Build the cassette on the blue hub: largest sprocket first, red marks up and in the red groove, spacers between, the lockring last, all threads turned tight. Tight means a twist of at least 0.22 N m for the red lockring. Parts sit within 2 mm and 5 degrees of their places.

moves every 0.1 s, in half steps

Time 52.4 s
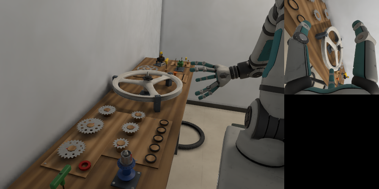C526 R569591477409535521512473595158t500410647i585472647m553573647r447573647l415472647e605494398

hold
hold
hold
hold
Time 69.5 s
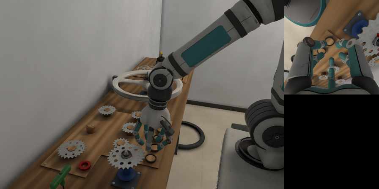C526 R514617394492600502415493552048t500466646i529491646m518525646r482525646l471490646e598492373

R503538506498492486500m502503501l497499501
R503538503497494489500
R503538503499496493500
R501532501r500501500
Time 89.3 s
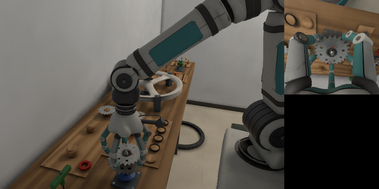C526 R494609373500600500413500451096t500444646i553483647m533545646r467545646l446482647e581493373

hold
hold
R500498500
R499498499501500499500
R503500500
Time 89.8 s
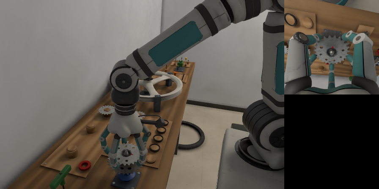C526 R493609373500600500412500452096t500444646i553483647m533545646r467545646l446482647e580493373

R506500503501502499500
R503498503500500500500
R500498503
R501498501
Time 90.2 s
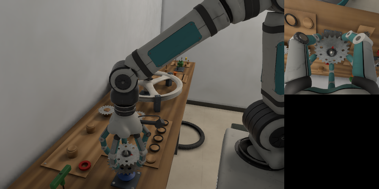C526 R493609373501600501412501452096t500444646i554483647m533545646r467545646l446482647e580493373

R504498499500502500500
R504498502500500500500
R504498504
R503498503
hold
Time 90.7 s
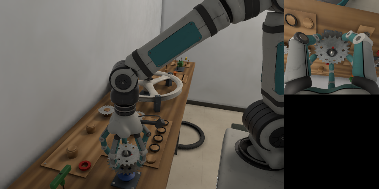C526 R494609373501600501412501452096t500444646i553483647m533546646r467546646l446482647e580493373

R503498500
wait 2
R501502501t500502500i497501499m498496500r502498500l502501499
R501506501t500501500i499500500m499499500r501499500l501500500
R501508501t500499500i501500500m500501500r500501500l499500500
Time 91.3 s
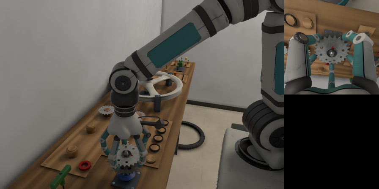C526 R493610373501600501412501452097t500444647i554483647m533546646r467546646l446482647e579493373

R503506500r499501500
Rt500499500i501500500m501501500
Rt500499500m501501500r499501500l499499500
R501496501t500497500i503499500m502503500r498502500l497499500
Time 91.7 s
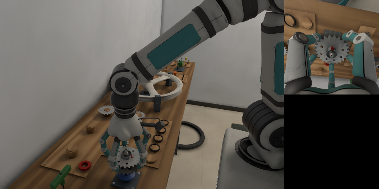C526 R494611373501600501412501452100t500442647i555482647m534547646r466547646l445482647e579493373

R501492501t500496500i504499500m502503500r498503500
R503486503i503499500l497499500
R503480503m501501500
R501480501
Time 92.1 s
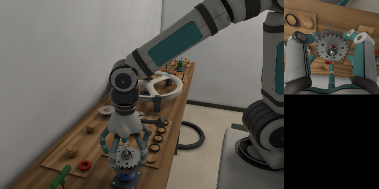C526 R494608373501600501412501452106t500439647i558482647m536549646r464550646l442481647e580493373

R503486500
R503492500
hold
hold
hold
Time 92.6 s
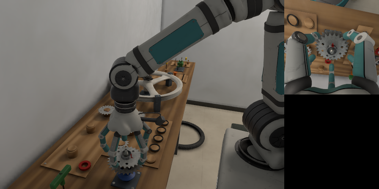C526 R494607373501600501412501452106t500439647i558482647m536549646r464550646l442481647e581493373

R503486503t500504500i497501499m498497500r502497500l503501499
R505474509t500507500i494502499m496494500r504494500l506502499
R516470523500502506500t500510500i491503500m494491500r506491500l509503500
R527476535500504511500t500511500i490503500m493490500r507491500l510503500
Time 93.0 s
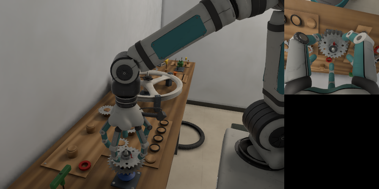C526 R495603375499600501412500452094t500445647i553483646m532545646r467545646l447483646e585492373

R534486542501510518500t500511500i489503500m493490500r507490500l511504500
R536498546502518526500t500511500i489503500m493491500r507491500l511504500
R537508548502526528500t500511500i489503500m493491500r507491500l511504500
R536512546501530527500i489504500m494492500r506491500l511504500
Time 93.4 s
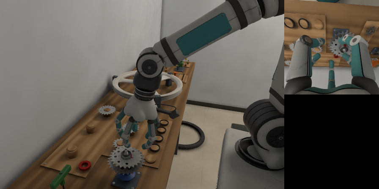C526 R501602384483598503408485463066t500459647i540487646m524533646r476534646l460487646e601492373

R534514545499532523500t500505500i496502500m497496500r503496500l505501500
R534516545498534516500t500504500i495502500m498497500r503496500l505501500
R531520545497536508500t500503499i497501499m498497499r502497499l503501499
R529524542494536503500t500503499i495501499m497496499r503496499l504502499
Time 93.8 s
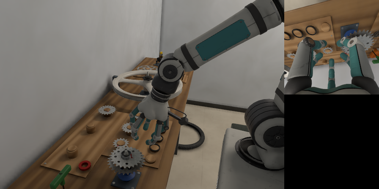C526 R508606394472596507405473487053t500466646i533489646m520528646r480528646l467489646e610493370

R526526542493534496500t500500501i500499500m501500500r500501500l499500500
R526530542492534488500t500502499i497501499m499498499r502498499l503501499
R523534539489534480500t500499501i501500501m501501501r499501501l500500501
R520538536488534476500
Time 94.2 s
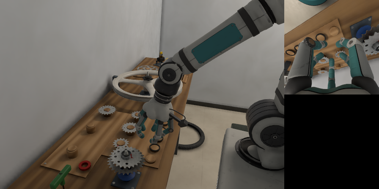C526 R514613402481598507403480513050t500467646i531490646m519526646r481527646l469490646e604492371

R519540534488532476500t500499501
R518542530489528480500
R514544523493520484500
R512544516495514489500
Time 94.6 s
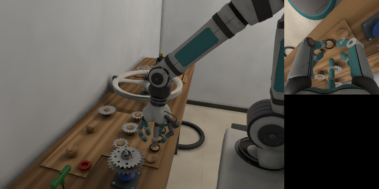C526 R517622408497600501406497534052t500466647i532490647m520528647r480528647l468490647e589492376

R507534510
R506524506
R503512503
R501504501501500499500
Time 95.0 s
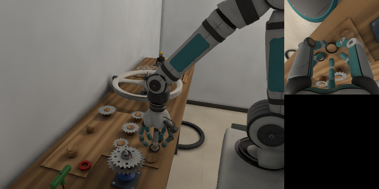C526 R518628409499600500407499536052t500466647i532490647m520528647r480528647l468490647e584493379

hold
R501498499500500500500
R503498500
hold
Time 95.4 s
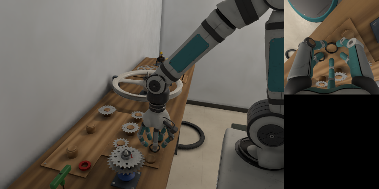C526 R518628409500600500407500537052t500466647i532490647m520528647r480528647l468490647e584493379

hold
hold
R500512500
R500524500
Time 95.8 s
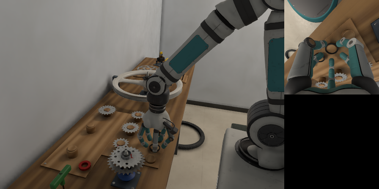C526 R518630409500600500407500537052t500466647i532490647m520528647r480528647l468490647e583493379

R501526501
R501518501
R501508501
R503502500
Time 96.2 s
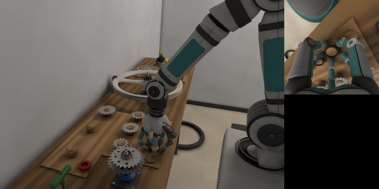C526 R518633409500600500407500537052t500466647i532490647m520528647r480528647l468490647e579494381

hold
hold
Rt500503500i498501500m499499500r501499500l502500500
Rt500506500i495502500m497496500r503496500l505501500
hold
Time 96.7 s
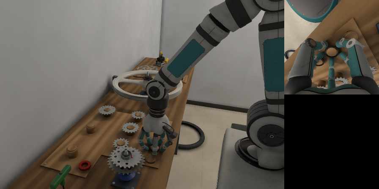C526 R518633409500600500407500537046t500470647i530491647m519526647r481526647l470490647e579494381

Ri495501500m497496500r503496500l504502500
Rt500504498i495501498m497496498r503496498l505502498
Rt500501500i498500500m499498500r501498500l502501500
Rm499499500l501500500
Rr501499500
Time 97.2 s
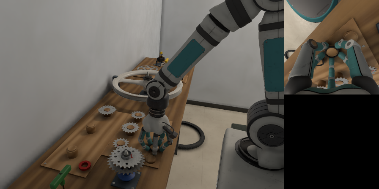C526 R518633409500600500407500537041t500472647i527491647m517523647r483523647l473491647e579494381

Ri499501500
R501498501m498498500r501498500
R501494501
R500484500t500501499r502498499
R500472497i498501499r502498499l502501500
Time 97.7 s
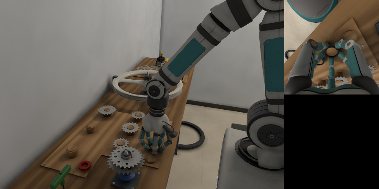C526 R518632409500600500407500537041t500472647i527491647m517523647r483523647l473491647e580493380

R496452490501500504500m498498499
R489436480504500510500l502501499
R478424463507500521500m498498498r502498499
R469420447509500533500i498501499
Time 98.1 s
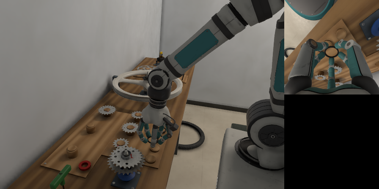C526 R515619405492600503407491536040t500472647i527491647m516523647r483523647l473491647e593492374

R461424433506500538500t500502499
R455432427503498535500
R448444422497498523500
R445456419491498508500l502502499
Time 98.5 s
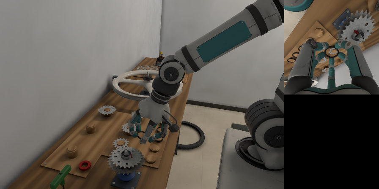C526 R505605389469595506412469535040t500472646i526491647m516523646r483523647l473491647e610493371

R445472425490500487500r502498498
R449488435491500470500t500502500i498501499l503502499
R459512451493500457500m498497499r502497498
R471530467495500457500l503501499
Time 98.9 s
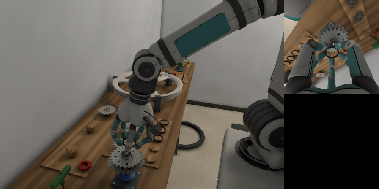C526 R495602375487599501408487537040t500472647i527491647m516523646r484523646l473492647e593492373

R485534484498500472500
R496526496499498487500
R503512500
R503504500i497501499r503497499
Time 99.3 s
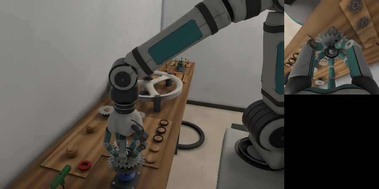C526 R493608373501600500407500536040t500472647i527491647m516523647r484523646l474492647e581493373

Rt500502499
hold
Rr502497499
Rl503501499
hold
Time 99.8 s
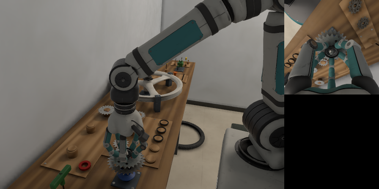C526 R493608372500600500407500536040t500472647i526491647m517523647r484523647l474491647e581493373

Rr502496499
hold
Rm497497499
hold
R504500502
R504502502t500502499
R503504503r503497499
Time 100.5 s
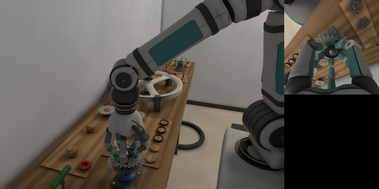C526 R493608372500600500407500536040t500472647i526491647m516522647r483522647l474491647e581493373

R503504503
R501506501l504502499
R503508500
R503512500i496501499r503496498
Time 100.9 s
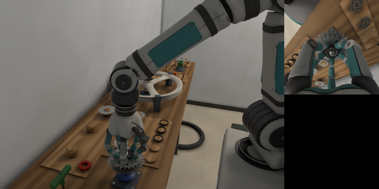C526 R494610373500600500407500536040t500472647i526491647m516523647r484523647l474491647e580493373

R501512501
R501508501m497496498
hold
R503502500
hold
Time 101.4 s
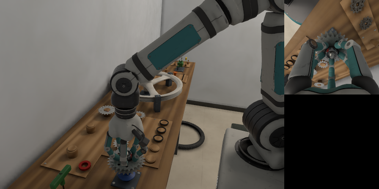C526 R493612373500600500407500536039t500472647i526491647m516522647r484522647l474492647e579493373

Rt500503499l504502498
Ri497502499
Rt500501499i498501499m498498499r501498498l502501498
R501500501t500497499i502500499m501502499r499501498l498500498
Rt500492499i507499499m504506499r496505498l494498499
R501498501t500487500i512497499m507510499r494509499l489497499
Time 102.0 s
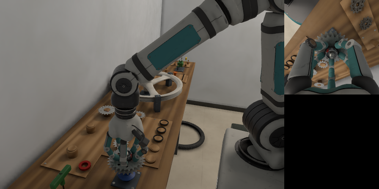C526 R493612373500600500407500536044t500469646i528491646m517524646r483524645l472491645e579493373

Rt500487501i515495500m509512500r492512501l487496501
Rt500488501i514495501m508511501r492512502l487496501
Rt500490500i512496501m508510501r492511501l488496501
Rt500490500i511496501m507509501r493510501l489496501
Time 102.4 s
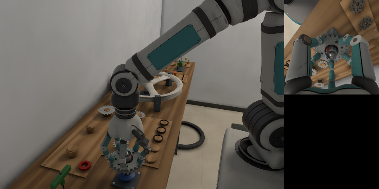C526 R493612373500600500407500536075t500453647i544486646m527537646r474537646l457486646e579493373

R503496503t500489500i511496500m507510500r492510500l489496500
R503484503m506508500l492497500
R500470508m503505500r497504500
R494456525500502506500
